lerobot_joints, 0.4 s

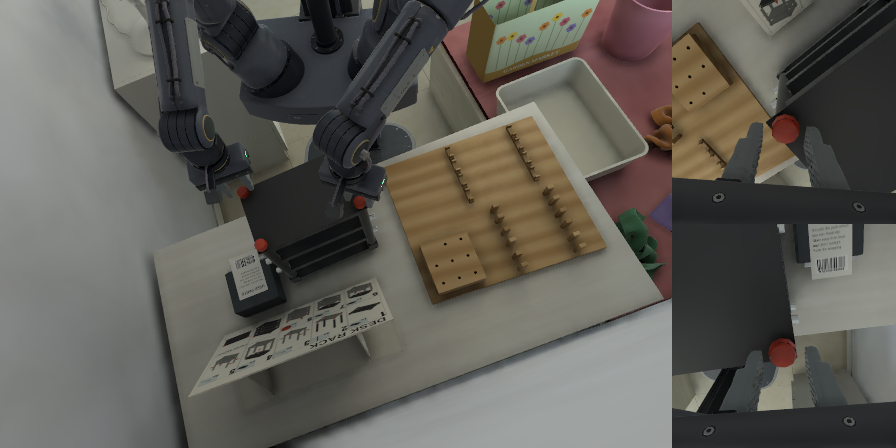R joints -54 33 -52 100 6 61 163, 444 -147 313, 0 0 -100, 33 -94 0, 36. L joints 1 34 29 91 -36 72 -160, 476 109 314, 0 0 -100, -34 -94 0, 36. Torso joints 581. Base. Camera 815 206 1092, -34 -17 -93, -4 99 -17
{"right_j1.pos": -53.6, "right_j2.pos": 32.7, "right_j3.pos": -52.2, "right_j4.pos": 100.0, "right_j5.pos": 6.3, "right_j6.pos": 60.5, "right_j7.pos": 163.2, "right_grip.pos": 32, "left_j1.pos": 0.7, "left_j2.pos": 33.6, "left_j3.pos": 28.6, "left_j4.pos": 91.3, "left_j5.pos": -35.5, "left_j6.pos": 71.7, "left_j7.pos": -159.7, "left_grip.pos": 33, "t1.pos": 580.7, "forward.pos": 0.0, "left.pos": 0.0, "turn_left.pos": 0.0}

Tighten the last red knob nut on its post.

{"right_j1.pos": -59.1, "right_j2.pos": 23.4, "right_j3.pos": -58.3, "right_j4.pos": 100.8, "right_j5.pos": -1.6, "right_j6.pos": 67.2, "right_j7.pos": 160.4, "right_grip.pos": 33, "left_j1.pos": 4.6, "left_j2.pos": 23.2, "left_j3.pos": 30.4, "left_j4.pos": 94.9, "left_j5.pos": -30.2, "left_j6.pos": 75.4, "left_j7.pos": -161.7, "left_grip.pos": 33, "t1.pos": 580.6, "forward.pos": 0.0, "left.pos": 0.0, "turn_left.pos": 0.0}
